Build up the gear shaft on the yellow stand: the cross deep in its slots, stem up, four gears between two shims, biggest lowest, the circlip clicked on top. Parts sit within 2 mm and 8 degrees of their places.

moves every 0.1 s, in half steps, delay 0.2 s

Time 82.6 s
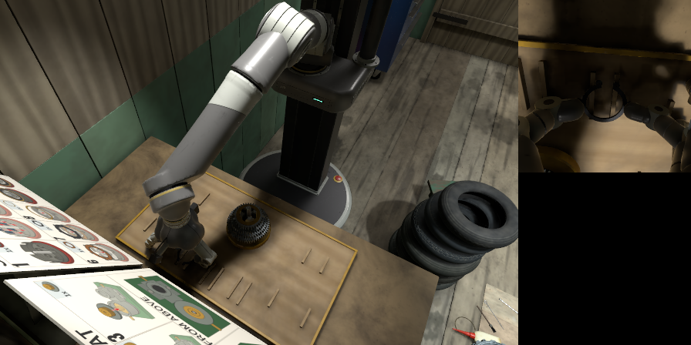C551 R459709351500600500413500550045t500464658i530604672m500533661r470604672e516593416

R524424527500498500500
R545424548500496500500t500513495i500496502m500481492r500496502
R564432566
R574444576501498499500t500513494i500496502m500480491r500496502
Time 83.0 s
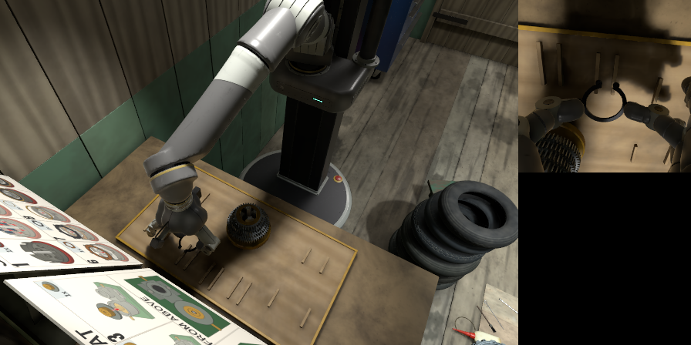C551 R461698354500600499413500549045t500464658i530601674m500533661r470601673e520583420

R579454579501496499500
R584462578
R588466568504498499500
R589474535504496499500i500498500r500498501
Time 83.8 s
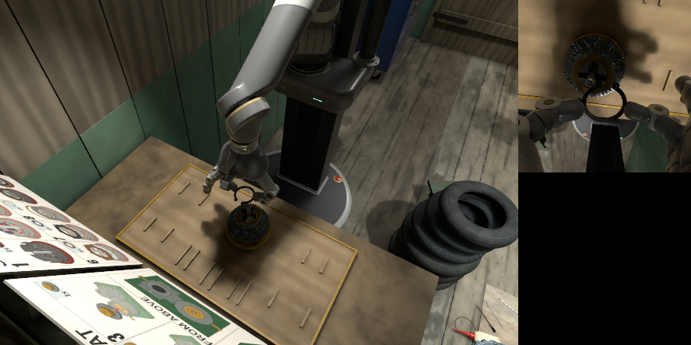C551 R497679376500600499411500545045t500464658i530594676m500533660r470595676e541554446

hold
hold
R500498500
R499502499
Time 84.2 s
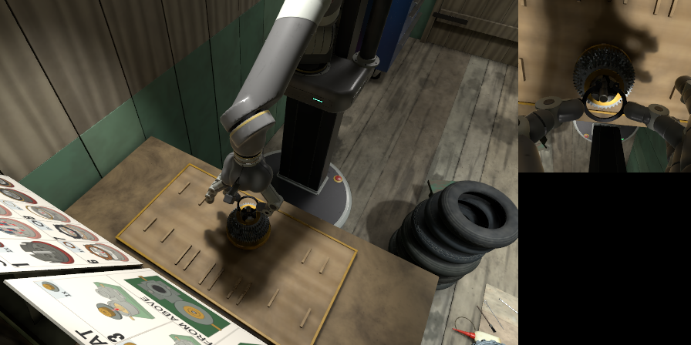C551 R498680371500600500411500545045t500464658i530594676m500533660r470595676e542557441

R500516500499498501500
R503530500500498503500
R503536500
R500534500500500503500
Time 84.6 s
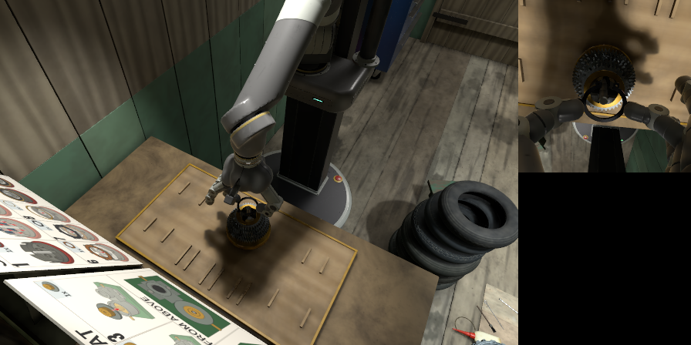C551 R498683371499600499410499544045t500464658i530594676m500533660r470595676e542557441

R499524501499500501500
R501514501
R500512500
R500512500
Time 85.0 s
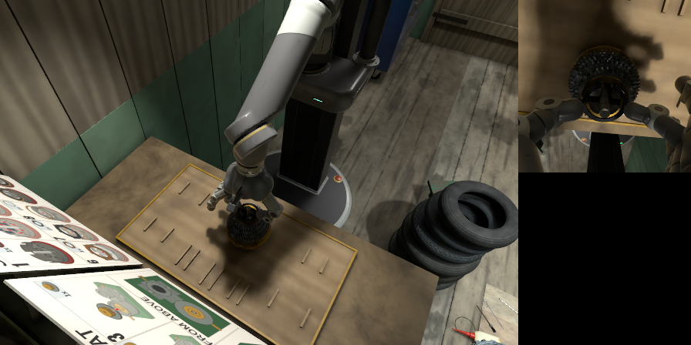C551 R498689371498600500410498544045t500464658i530594676m500533660r470595676e542560437

hold
hold
R500500500
hold
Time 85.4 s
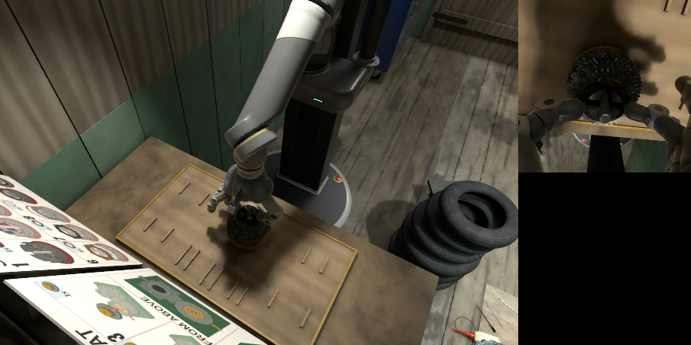C551 R498691371498600500410498544045t500464658i530594676m500533660r470595676e542561436

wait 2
R500504500m500481493
R500508500t500511495m500483494
R500512500m500484495
R500516500t500510496m500485495
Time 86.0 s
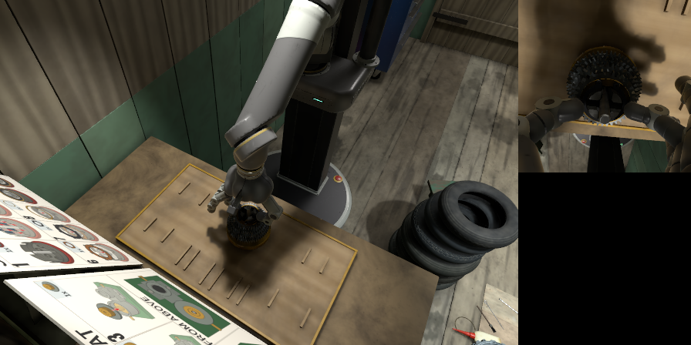C551 R498691371498600500410498544045t500464658i530594676m500533660r470595676e542561436

R500520500t500509496m500486495
R500524500m500486496
R499524501t500508498m500485495
R500524500
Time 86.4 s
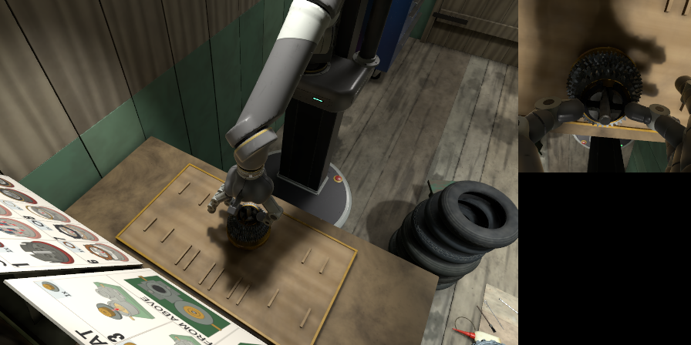C551 R498692371498600499410498544046t500464657i530594676m500534660r470595676e542561436

R500524500t500507499m500487497
Rt500505500i500503499m500491499r500503499
Rt500503501i500509496m500493500r500508496
Ri500512494r500511494
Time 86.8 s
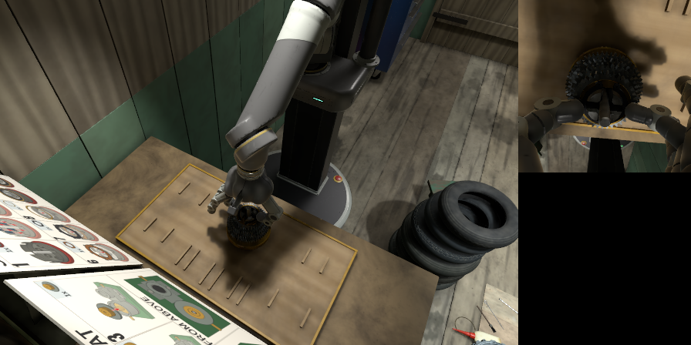C551 R498692371498600499410498544046t500464656i530594676m500534658r470595676e542561436

Ri500511494r500511494
R500516500i500508495r500509495
R500510500
R500504500i500504498r500503498
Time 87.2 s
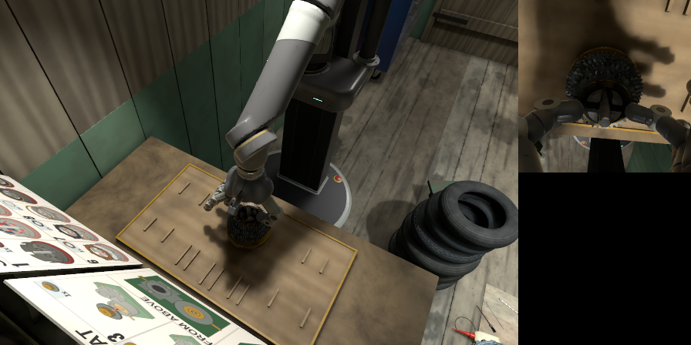C551 R498692371498600499410498544046t500464656i530607670m500534658r470607670e542561436

R500500500
R500498500
R500496500r500501499
R500494500
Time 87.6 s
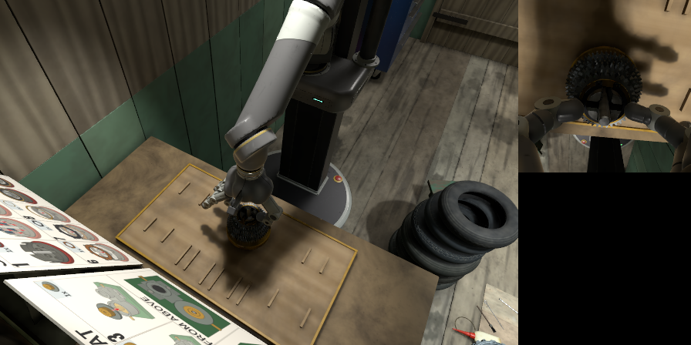C551 R498692371498600500410498544046t500464658i530612667m500533659r470611668e542561436

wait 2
R501494499t500503499m500496499
Rt500501500m500499500
R500492500t500499501m500501500
R500490500t500498503m500502500
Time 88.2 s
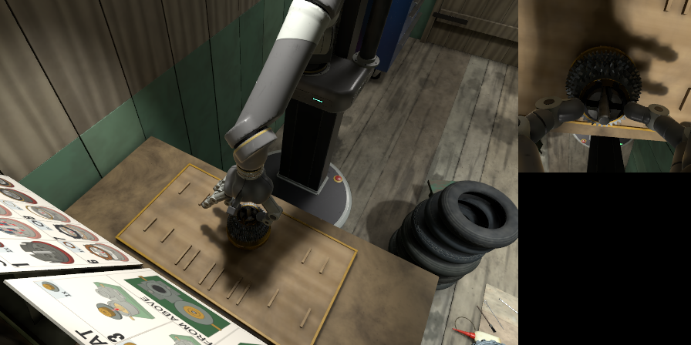C551 R498692371498600500410498544045t500464659i530612667m500533660r470612667e542561436

Rt500496505m500504503
R503490500t500495506m500505505
R503488500t500495505i500506495m500505507r500506496
R499484501t500498501i500509493r500509493
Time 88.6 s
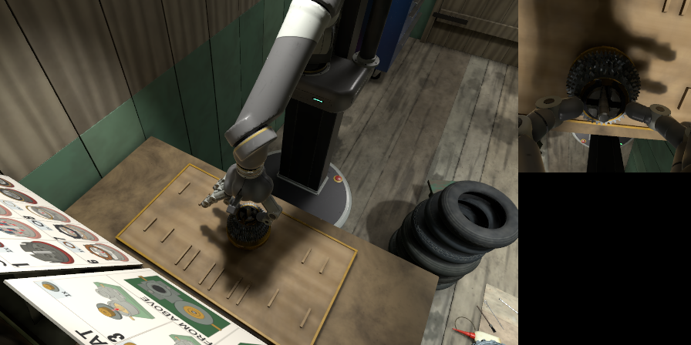C551 R498691371498600500410498544048t500463662i530612667m500535661r470612667e542561437

R499478501i500510492r500510492
R499474501t500500499i500507494r500507494
R500484500i500505496r500505496
Rt500499500
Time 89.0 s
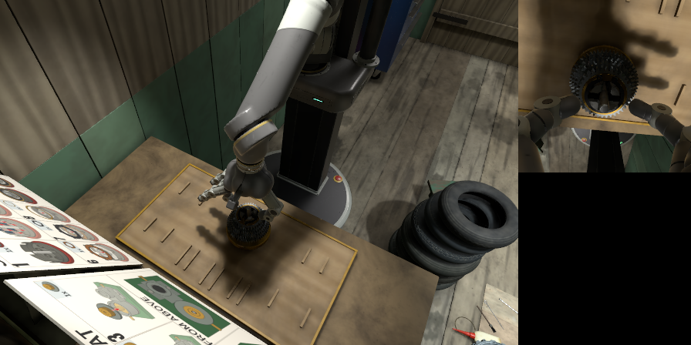C551 R498686371498600499410498544058t500459666i530621660m500540668r470621660e542559439

R500500500
hold
R500496500t500497504m500504506
R501482501496500501500t500490509m500513510
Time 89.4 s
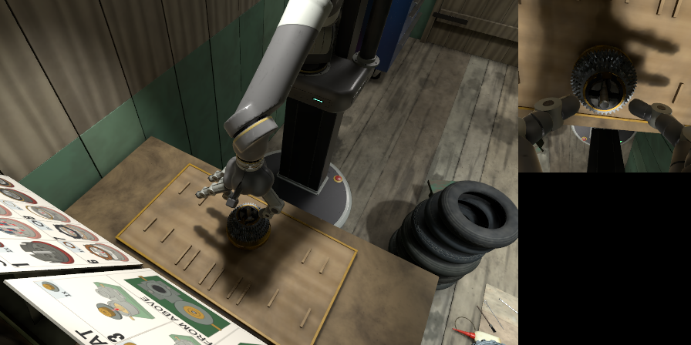C551 R498684371498600500410498544059t500458666i530625657m500540668r470625657e543558440

R503464503489500506500t500481508m500520508
R504448510477500511500t500478506m500520504
R504440516469500514500
R507438524465500516500
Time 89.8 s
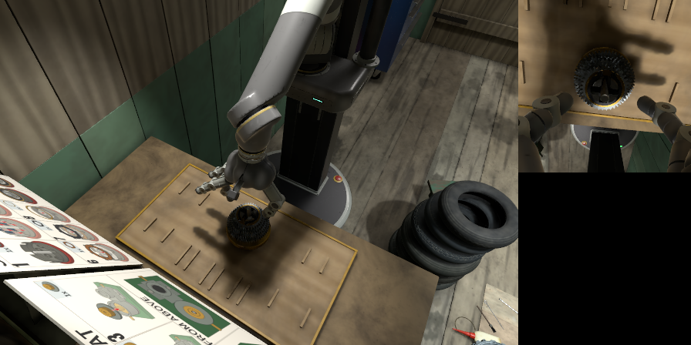C551 R499680371496600495410498544081t500448674i530625657m500553677r470625657e544555444

R509446531463500517500
R511462534467500516500
R513474535473500513500
R513482533476500510500
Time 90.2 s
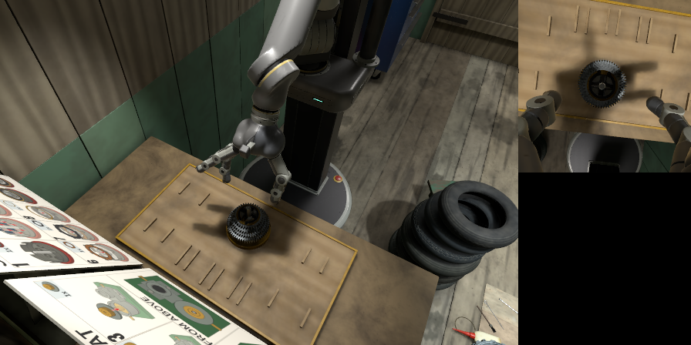C551 R500666376483593467410499544109t500433676i530625657m500565678r470625657e546543468

R510492527483500509500
R506500517492500506500
R504506510494500503500
R503508511494502503500
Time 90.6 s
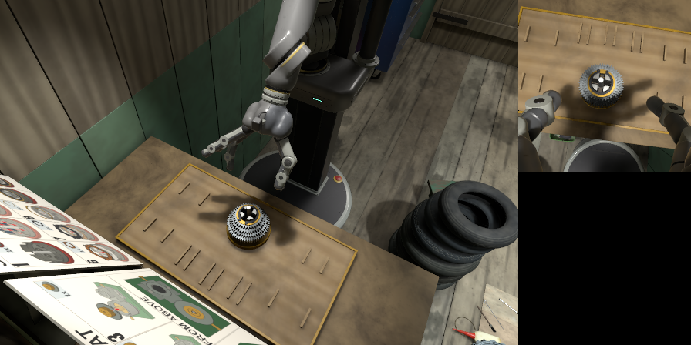C551 R502663382477585453410500544110t500432676i530625657m500565678r470625657e543539485

R501504513494502503500
R503504511494500503500
R506504508493500501500
R504502504
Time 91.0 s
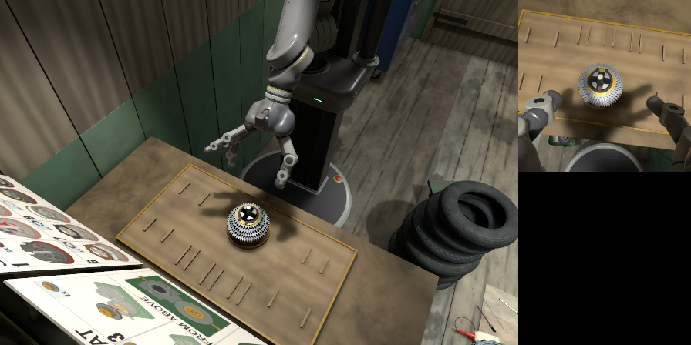C551 R503664385474582449410499544110t500432676i530625657m500565678r470625657e542539488

R500502503500500500500
R500502500
hold
hold
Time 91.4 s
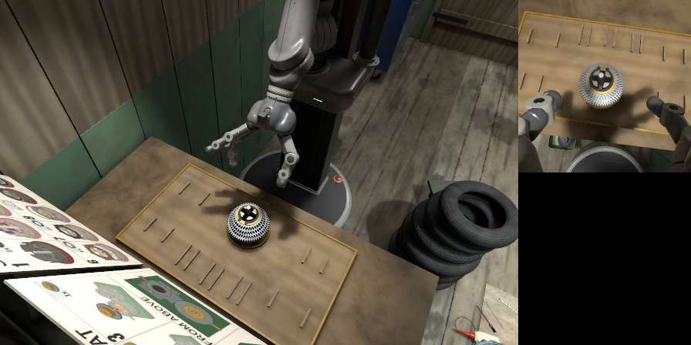C551 R504664386474581447410500544110t500432676i530625657m500565678r470625657e541539490

hold
hold
hold
hold
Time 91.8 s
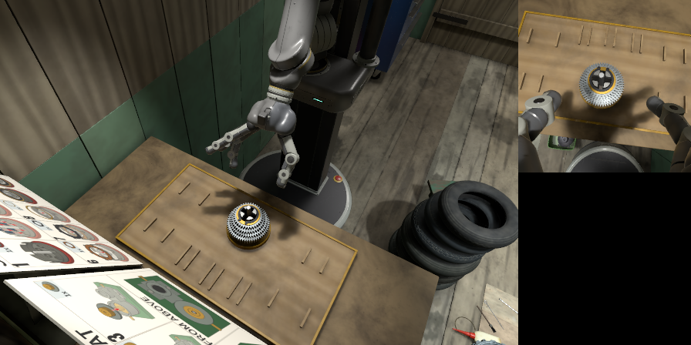C551 R504664386474581447410500544110t500432676i530625657m500565678r470625657e541539490

hold
hold
hold
